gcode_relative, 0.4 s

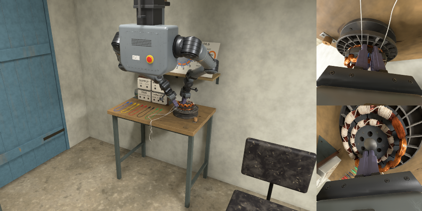R 550 13 110, 21 26 -94, -58 -75 -33, 3. L 500 58 97, 37 -34 -87, 67 74 -1, 14. Base. Camera -1244 -782 869, 80 47 -37, 50 -86 0

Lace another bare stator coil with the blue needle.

T1 G91 G1 X17.3 Y-15.5 Z14.4 A-3.7 B-4.4 C0.1 S0.0
T2 G91 G1 X-15.0 Y7.9 Z21.8 A0.2 B0.0 C1.5 S27.7
